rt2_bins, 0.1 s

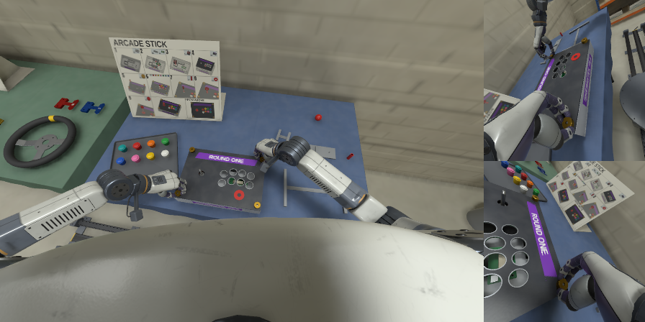R 465 -107 75, 0 0 -100, 84 54 0, 14, tips 13 33 124, 25 60 125, 5 65 125, -10 43 56, -22 42 51. L 337 236 75, 1 0 -100, -45 89 0, 15, tips 18 -33 124, 24 -64 125, 5 -62 124, -10 -43 56, -22 -42 50. Base. Head -3 62. Camera 114 -2 728, 47 -2 -88, -5 -100 0

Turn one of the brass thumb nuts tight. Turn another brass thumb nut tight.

0 128 128 128 129 128 122 254 128 128 128 128 128 128 128 128 128 128 128 128 128 128 128 128 128 129 128 128 118 254 128 128 128 128 128 128 128 128 128 128 128 128 128 128 128 128 128 128 128 128
